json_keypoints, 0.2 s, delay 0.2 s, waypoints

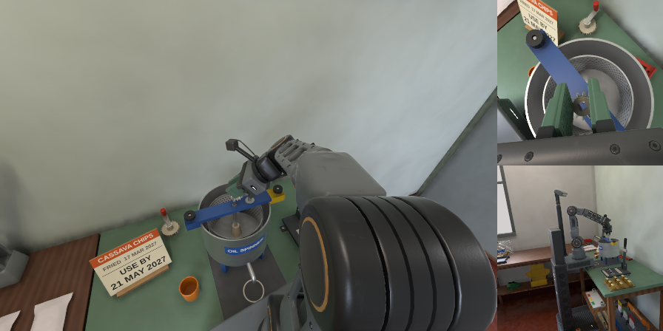R 398 -22 322, 42 56 -71, 80 -60 0, 21. Base. Head -27 40. Camera 16 128 749, 68 -35 -64, -45 -89 0
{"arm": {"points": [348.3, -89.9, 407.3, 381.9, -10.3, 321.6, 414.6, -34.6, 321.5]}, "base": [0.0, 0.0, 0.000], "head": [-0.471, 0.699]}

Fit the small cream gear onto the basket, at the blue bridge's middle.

{"arm": {"points": [350.0, -83.2, 386.9, 392.5, -9.0, 302.1, 408.5, -20.9, 302.0]}, "base": [-0.5, 0.0, 0.000], "head": [-0.463, 0.700]}
